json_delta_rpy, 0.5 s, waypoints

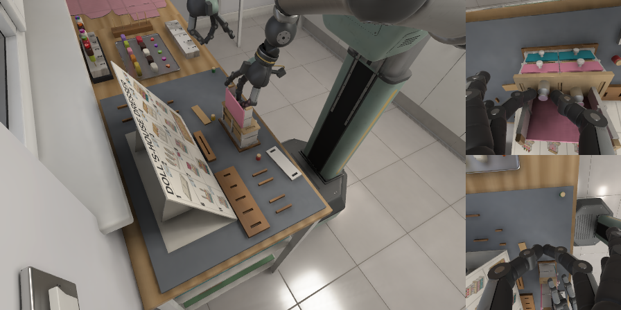R 460 -261 1004, -1 1 -100, -100 -1 1, 0, tips 0 -9 144, 23 90 139, 0 6 146, -23 91 138. L 441 -28 924, 34 -10 -94, 17 99 -4, 19, tips 0 19 145, 23 -81 144, 0 -17 147, -23 -81 143. Base. Camera 761 483 1471, -30 -50 -81, -89 46 5

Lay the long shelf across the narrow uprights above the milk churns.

{"right": {"position": {"x": -0.1, "y": 0.1, "z": 0.1}, "thumb": {"thumb_x": 0.0, "thumb_y": 2.4, "thumb_z": -1.3}, "index": {"index_x": 0.0, "index_y": -0.5, "index_z": 0.0}, "middle": {"middle_x": 0.0, "middle_y": -3.3, "middle_z": -1.5}, "ring": {"ring_x": 0.0, "ring_y": -0.1, "ring_z": 0.1}}, "left": {"position": {"x": -10.8, "y": 1.4, "z": -0.8}, "rotation": {"roll": 0.6, "pitch": 0.1, "yaw": 0.5}, "grip": 0.20, "thumb": {"thumb_x": 0.0, "thumb_y": 2.7, "thumb_z": 0.0}, "index": {"index_x": 0.0, "index_y": -21.1, "index_z": -14.5}, "middle": {"middle_x": 0.0, "middle_y": -3.5, "middle_z": 0.1}, "ring": {"ring_x": 0.0, "ring_y": -21.1, "ring_z": -13.8}}, "base": {"forward": 0.1, "left": -0.1, "turn_left": 0.0}}
